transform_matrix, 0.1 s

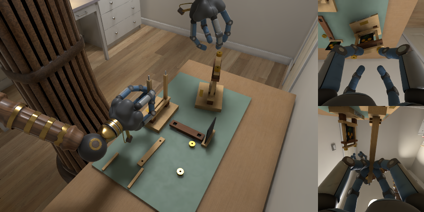R 443 -68 194, 17 99 -3, -75 15 64, 14, tips 0 -17 177, 16 5 177, 3 16 176, -15 -4 176. L 604 220 289, 37 -2 -93, -54 81 -23, 63, tips 0 41 179, 41 0 178, 0 -41 179, -41 -1 179. Base. Camera 714 -577 720, -29 64 -72, 92 40 -2
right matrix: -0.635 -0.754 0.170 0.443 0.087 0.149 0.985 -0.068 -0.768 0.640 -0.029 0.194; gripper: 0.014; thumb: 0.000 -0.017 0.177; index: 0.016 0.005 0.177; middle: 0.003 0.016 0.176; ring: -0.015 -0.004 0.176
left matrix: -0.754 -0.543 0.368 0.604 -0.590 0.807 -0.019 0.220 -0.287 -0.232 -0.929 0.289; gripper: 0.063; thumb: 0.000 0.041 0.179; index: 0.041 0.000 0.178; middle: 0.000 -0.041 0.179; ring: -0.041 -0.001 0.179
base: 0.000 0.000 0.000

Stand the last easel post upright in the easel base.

right matrix: -0.635 -0.754 0.171 0.444 0.087 0.150 0.985 -0.069 -0.768 0.640 -0.029 0.190; gripper: 0.000; thumb: 0.003 -0.003 0.168; index: -0.002 -0.012 0.166; middle: -0.011 -0.001 0.165; ring: -0.001 0.011 0.167
left matrix: -0.754 -0.543 0.368 0.604 -0.590 0.807 -0.019 0.220 -0.287 -0.232 -0.930 0.289; thumb: 0.000 0.042 0.179; index: 0.042 0.000 0.178; middle: -0.001 -0.042 0.178; ring: -0.042 0.000 0.179
